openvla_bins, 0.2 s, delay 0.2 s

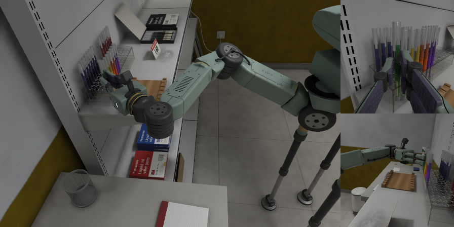R -189 -99 724, -66 -47 58, 75 -48 46, 10. Base. Camera 728, -7 -73 -68

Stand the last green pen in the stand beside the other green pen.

128 130 130 128 128 128 16 128 128 128
